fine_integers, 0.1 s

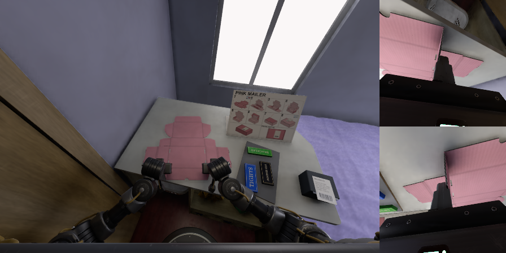R 461 -113 64, 42 0 -91, 0 100 0, 0. L 461 140 65, 42 0 -91, 0 100 0, 0. Base. Head 0 49. Camera 130 0 779, 66 0 -75, 0 -100 0
46123,-11307,6437,6,27047,-64,0,46133,14012,6476,9,27052,48,0,0,0,0,4,8513

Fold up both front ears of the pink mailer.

46021,-8438,6048,-11,27045,-9,0,45997,11119,6046,11,27061,-10,0,-5,0,3,32,8501
